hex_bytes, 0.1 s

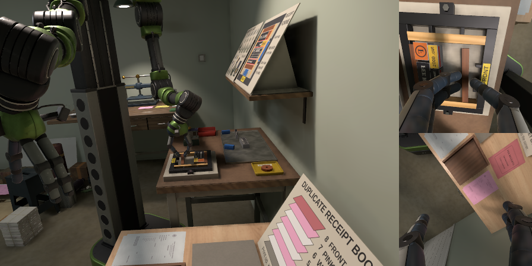R -312 200 424, 0 100 0, 86 0 -50, 126, tips 0 -75 146, 12 74 147, -12 74 147. L -109 405 1059, 6 100 -2, -100 6 4, 14, tips 0 16 145, 12 -15 146, -12 -15 146. Base. Camera 473, -2 29 96, 100 7 0

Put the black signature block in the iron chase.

800800800800800800000800800800800800800800800800800800800800800800DD4800800800800800800800800800800800800
